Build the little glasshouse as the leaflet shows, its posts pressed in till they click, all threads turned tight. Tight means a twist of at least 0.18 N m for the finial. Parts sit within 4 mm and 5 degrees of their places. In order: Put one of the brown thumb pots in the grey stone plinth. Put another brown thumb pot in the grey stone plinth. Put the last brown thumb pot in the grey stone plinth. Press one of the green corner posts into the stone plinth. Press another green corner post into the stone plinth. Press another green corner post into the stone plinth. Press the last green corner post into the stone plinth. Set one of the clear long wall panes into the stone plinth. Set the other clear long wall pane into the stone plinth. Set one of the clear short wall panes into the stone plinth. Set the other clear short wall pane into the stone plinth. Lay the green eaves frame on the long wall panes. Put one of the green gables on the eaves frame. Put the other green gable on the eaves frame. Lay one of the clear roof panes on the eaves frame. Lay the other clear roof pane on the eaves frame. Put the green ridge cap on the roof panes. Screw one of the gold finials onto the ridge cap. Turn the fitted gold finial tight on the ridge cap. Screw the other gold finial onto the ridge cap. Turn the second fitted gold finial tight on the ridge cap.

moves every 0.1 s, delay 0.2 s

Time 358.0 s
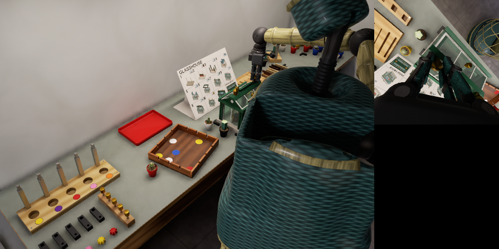C538 R592720634501600500456501410023e676635553

hold
R499499499500478500510e503506500
R499499499500456500507e504510501
R500500500500448500500e503509501
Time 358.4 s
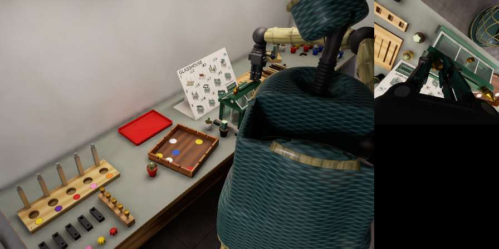C538 R592720634501600500453501412023e676634553

R501500501500448500500e504508500
R500500500500448500500e503510501
R499500500500448499500
R500500500500448499500e502507500
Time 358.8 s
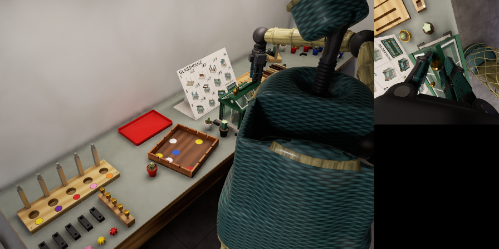C538 R592720634501600501522500403030e678638553

R500499500500448500500
R500500499500449500500e504508500
R500500500500449500500e502509501
R500501500499448499500e501508500
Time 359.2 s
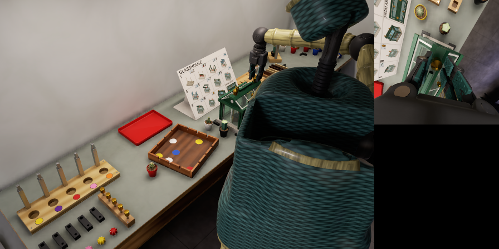C538 R591720634501600501590500456030e679642553

R500500500500448499500
R500499500500449500500e502505500
R500499500500449500500e503509500
R500500499499448499500
